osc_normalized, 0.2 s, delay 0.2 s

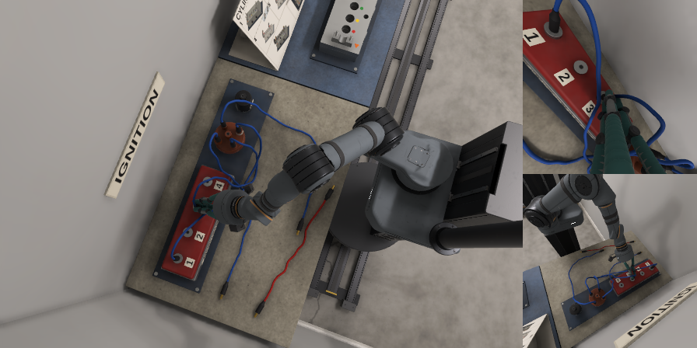R 635 288 974, 68 12 -72, 71 15 69, 12. Base. Camera 385 347 2286, 7 -16 -98, -95 -32 -2

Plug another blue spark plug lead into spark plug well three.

[-0.007, -0.002, -0.030, 0.000, 0.000, 0.000, 0.99, 0.000, 0.000, 0.000]
